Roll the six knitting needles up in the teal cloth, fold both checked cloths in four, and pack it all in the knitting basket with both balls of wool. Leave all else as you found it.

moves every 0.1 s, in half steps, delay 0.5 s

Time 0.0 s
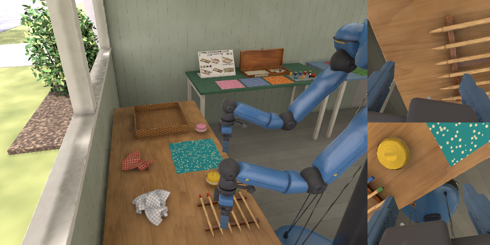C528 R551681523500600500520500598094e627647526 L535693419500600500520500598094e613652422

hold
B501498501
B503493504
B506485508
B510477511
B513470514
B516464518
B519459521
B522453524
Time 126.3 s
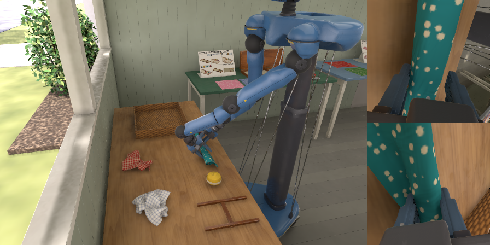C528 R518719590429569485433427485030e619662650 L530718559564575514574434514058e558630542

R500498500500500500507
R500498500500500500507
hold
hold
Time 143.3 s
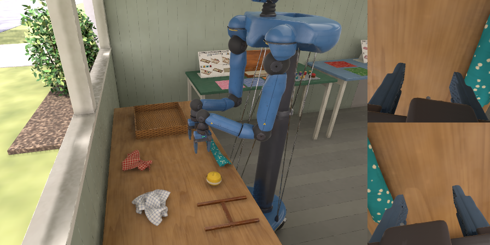C528 R514710592499600500402499480067e582664634 L522710553500600500598500520065e598664529

R426480493499500513497 L421482463496498514497
R431482493497498512497 L425486466497500512500
R435484494497498512497 L426492467497500512497
R433486493497500512497 L425498468496500514500
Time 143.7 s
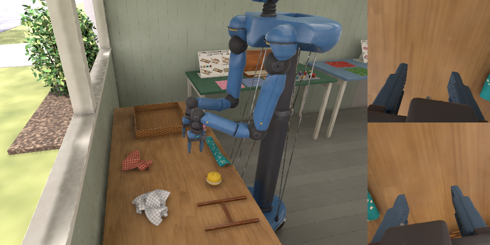C528 R502706591492600498403492479060e576664631 L509706547493600499598507520057e591663530

R432490492499500513497 L422500469496500514497
R432490492497500515497 L420500470499500513500
R433490490496500514497 L420502470499500513497
R434490491497500512497 L423502472496500514500
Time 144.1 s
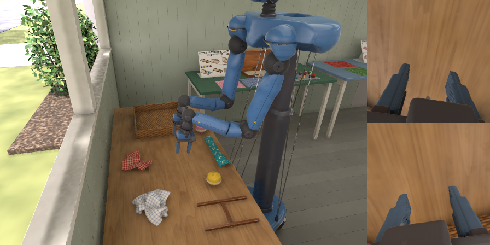C528 R486702589483599496404483479054e566663626 L491702539483599497596517521051e580661530

R442492494499500513497 L431500474497500512500
R449492494498500511497 L439500477498500511497
R461494494497500508497 L454500482499500509500
R472494496498500506497 L467500488499500509500
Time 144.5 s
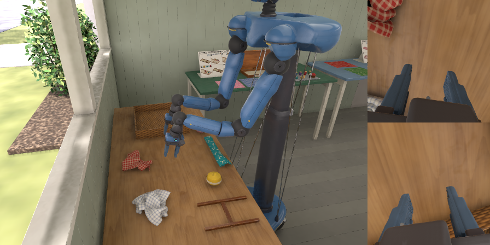C528 R471700587473596494406473479048e558661623 L474702532474596495594527520045e570658530

R487498499500500504500 L483500494
hold
hold
hold
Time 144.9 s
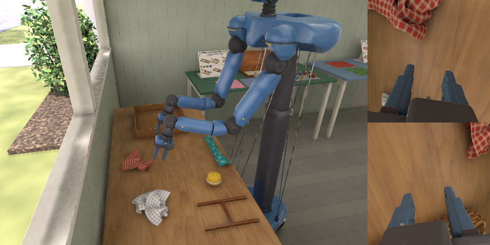C528 R458698585466594492409465480042e551658621 L459703526466594493592535520042e559653528

hold
hold
L494512506500500500497
L487526513
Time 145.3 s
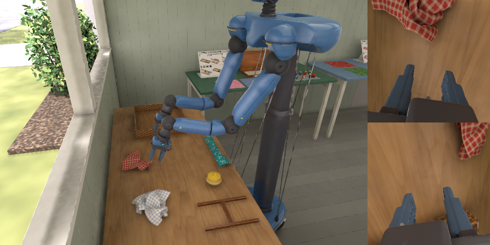C528 R455698585464593492409463480042e549658620 L456703525463593492591537520042e557652528

L484536518
L480542520
L481544519
L482538512500500500497
L487532506
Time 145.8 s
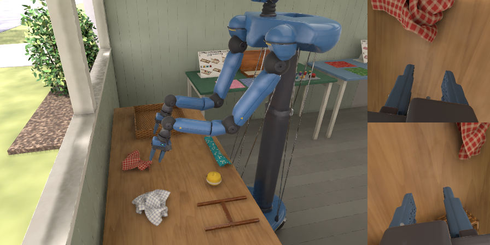C528 R455698585464593492409463480042e549658620 L455704525463593492591538520042e557652528

L489524502500500500497
L492522502
L493522500
L493518500
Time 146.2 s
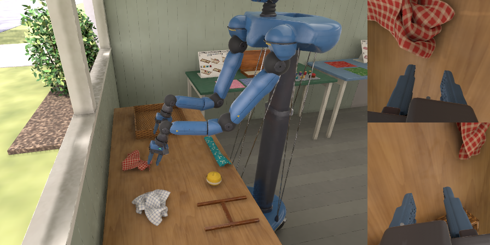C528 R455698585464593492409463480042e549658620 L451713529463593492591537520039e552648530

L493516500
L494512501
L497508501500500500497
L500504500
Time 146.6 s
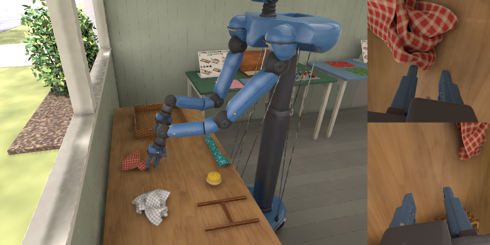C528 R455698585464593492409463480042e549658620 L448720530464593492591537520033e547645530

hold
hold
L500500500
hold
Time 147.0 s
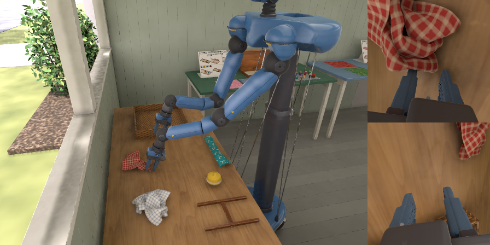C528 R455698585464593492409463480042e549658620 L446723530464593492591537520033e543642531

hold
L499500502500500500497
L500502504
L500502504
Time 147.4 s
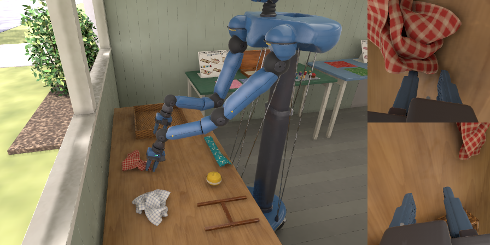C528 R455698585464593492409463480042e549658620 L446724530464593492591537520030e542641531

L500504504500500500497
L499504502
L499506502500500500497
hold
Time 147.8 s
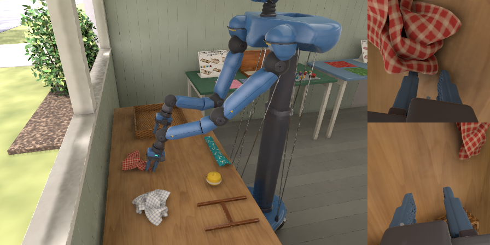C528 R455698585464593492409463480042e549658620 L446724530464593492591537520030e542641531

L499504502502500501497
hold
L498504499499500502497
hold
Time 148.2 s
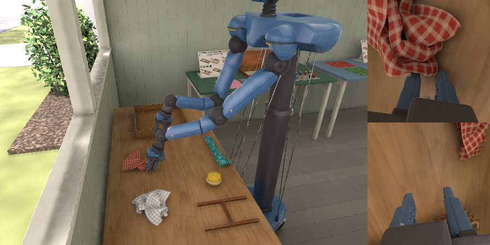C528 R455698585463593492409463480042e549658620 L446725531464593492591537520021e541640531

L500502500500500500497
hold
L498502499500500500497
hold
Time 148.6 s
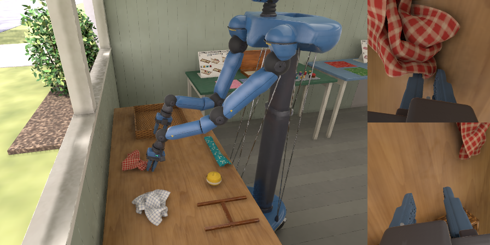C528 R455698585464593492409463480042e549658620 L446725531464593492591537520016e541640531

L500500500500500500497
hold
L500500500500500500497
hold
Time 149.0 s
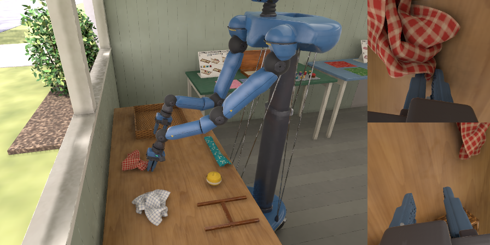C528 R455698585464593492409463480042e549658620 L446725531464593492591537520009e541640531

hold
hold
hold
L502482501500500504507
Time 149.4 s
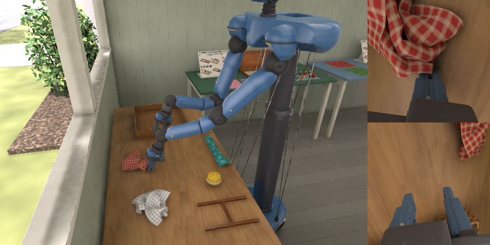C528 R455698585464593492409463480042e549658620 L446725531464593492591537520002e541640531

L502462501498500506500
L503444502497500508500
L503430502498500511500
L505422503497500512500
L505418503497500512500
L506418502497500512500
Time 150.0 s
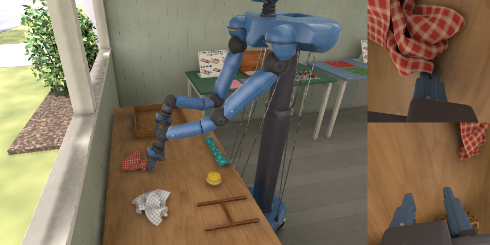C528 R455698585464593492409463480042e549658620 L446723531462592492590539520002e543642531

L506422502499500513500
L508428503499500513500
L512430503497500512500
L515430503497500512500
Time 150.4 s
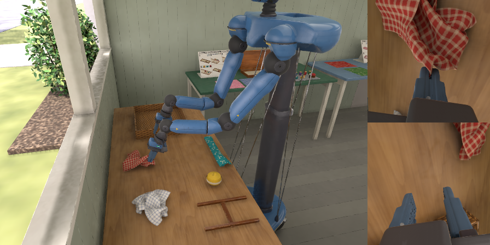C528 R455698585464593492409463480042e549658620 L447707532454588490586547519002e552649531

L517430504497500512500
L521432504496500514500
L524432504496498514500
L526432505499498513500
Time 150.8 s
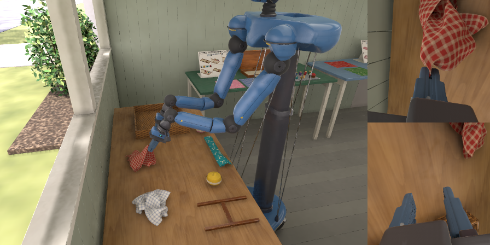C528 R455698585464593492409463480042e549658620 L449690532446583489581555518002e559653531

L526432507499500513500
L527434506496500514500
L527436506496500514500
L529436507497500512500
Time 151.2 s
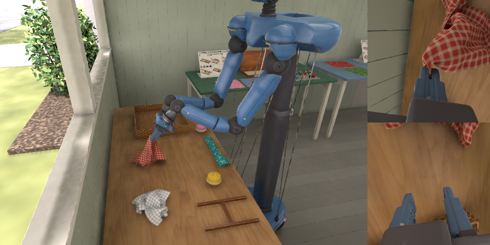C528 R455698585464593492409463480042e549658620 L453675533438577486575564516002e564655532

L529436507497500512500
L532436506497500515500
L533436507497500515500
L538432508497500515500
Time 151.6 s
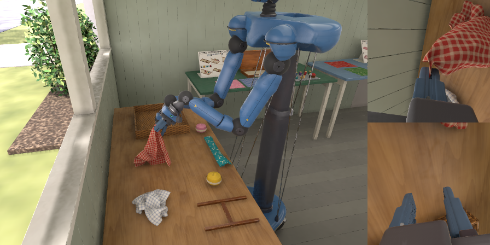C528 R455698585464593492409463480042e549658620 L459659534430570485568572515002e569657532

L542430508496500517500
L543432511496500517500
L541434510497500515500
L538442508496500514500
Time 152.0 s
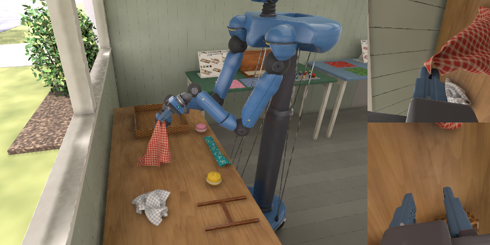C528 R455698585464593492409463480042e549658620 L466645536423561483560579513002e572659533

L533450507497500512500
L527460506498500511500
L519470503498500506500
L509484501
